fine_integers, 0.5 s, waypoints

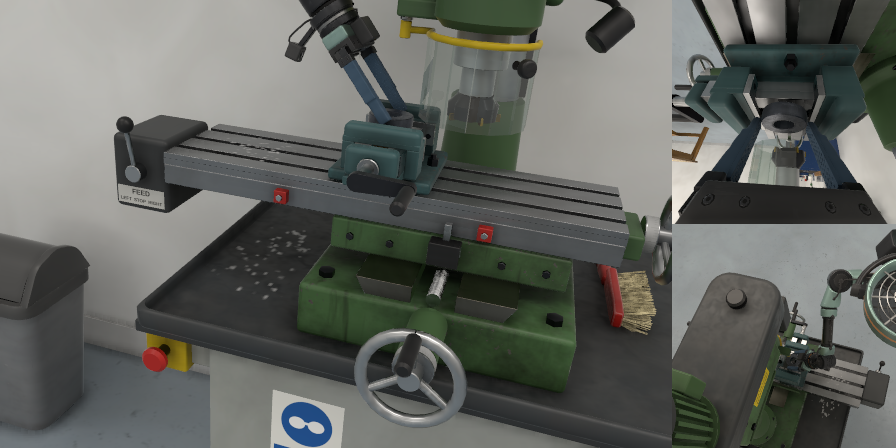R 481 322 306, 64 -7 -77, 11 99 0, 66. Camera 676 -627 539, -25 88 -40, 95 30 7
48132,32153,30564,1275,24444,-500,6622

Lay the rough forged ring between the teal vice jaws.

48582,32184,29902,1272,24409,-480,5300
